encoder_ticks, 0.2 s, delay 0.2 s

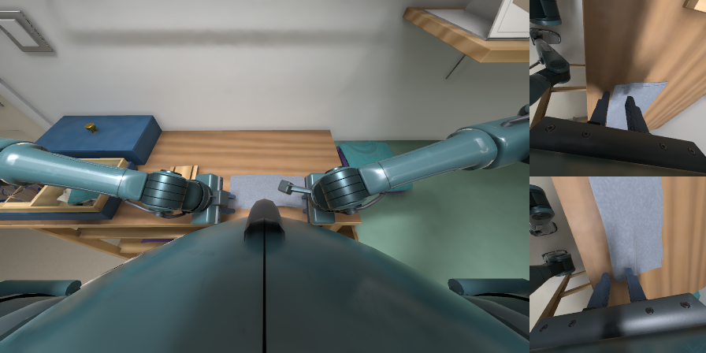R joints 87 40 -115 138 -133 76 16, 331 -118 28, 34 6 -94, 94 1 35, 28. L joints 87 50 -118 139 -141 53 12, 332 96 29, 33 -37 -87, 94 1 35, 28. Torso joints 376. Base. Head 0 54. Camera 103 0 474, 59 0 -81, 0 -100 0
3043,2505,742,3620,539,2910,2225,28,3034,2618,705,3629,440,2656,2185,28,376,0,0,2048,2047,2662

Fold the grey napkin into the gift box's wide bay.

3106,2575,773,3587,735,2868,2083,28,3163,2640,678,3594,720,2608,2049,28,374,0,0,2048,2047,2662
